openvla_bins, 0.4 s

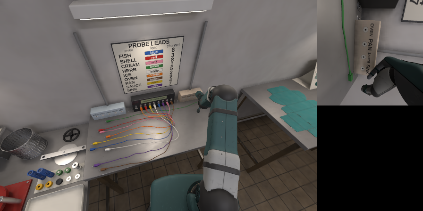R 375 -74 1057, 65 6 76, -49 -73 48, 11, tips 15 29 125, 15 65 126, 6 43 74. Base. Head 0 48. Camera 1661, 0 -67 -74

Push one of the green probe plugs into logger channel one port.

134 128 137 128 130 130 27 128 128 128 128 128 128 128 128 128 128 128 128 128 128
